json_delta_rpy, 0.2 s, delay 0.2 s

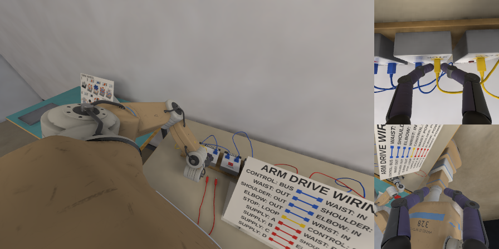R 315 -299 1280, -20 36 -91, -57 -80 -19, 28, tips 0 -23 146, 0 22 146. L 415 309 897, 75 34 -57, -42 91 -1, 12, tips 0 16 144, 0 -13 145. Base. Head 50 44. Camera 68 62 1526, 46 56 -69, 77 -64 0

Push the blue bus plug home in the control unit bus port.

{"right": {"position": {"x": -0.7, "y": -0.1, "z": 0.2}, "grip": 0.22}, "left": {"position": {"x": -20.5, "y": -9.2, "z": 17.9}, "rotation": {"roll": 0.0, "pitch": 0.1, "yaw": -0.2}, "grip": 0.12, "thumb": {"thumb_x": 0.0, "thumb_y": 1.1, "thumb_z": 0.5}, "index": {"index_x": 0.0, "index_y": -2.8, "index_z": 0.6}}}
